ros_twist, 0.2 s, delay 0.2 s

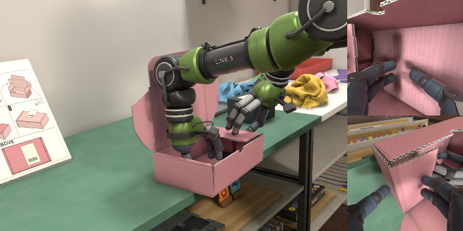R 443 -31 894, 50 39 -77, 12 85 51, 50, tips 0 -34 145, 12 34 147, -12 33 147. L 479 77 844, -20 -56 -80, 16 79 -59, 21, tips 0 15 143, 12 -23 147, -12 -22 147. Base. Camera 112 851 1189, 49 -83 -26, -87 -49 -6

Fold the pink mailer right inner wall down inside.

right_twist: {linear: {x: 0.002, y: 0.003, z: -0.035}, angular: {x: -0.69, y: 0.01, z: -0.02}}
right_gripper: {position: 0.047}
right_thumb: {thumb_x: 0.000, thumb_y: 0.014, thumb_z: -0.004}
right_index: {index_x: 0.000, index_y: 0.000, index_z: 0.000}
right_middle: {middle_x: 0.000, middle_y: -0.007, middle_z: -0.002}
left_twist: {linear: {x: 0.000, y: 0.000, z: 0.000}, angular: {x: 0.00, y: 0.00, z: 0.00}}
left_gripper: {position: 0.063}
left_thumb: {thumb_x: 0.000, thumb_y: 0.000, thumb_z: 0.000}
left_index: {index_x: 0.000, index_y: 0.000, index_z: 0.000}
left_middle: {middle_x: 0.000, middle_y: 0.000, middle_z: 0.000}
cmd_vel: {linear: {x: 0.000, y: 0.000}, angular: {z: 0.00}}
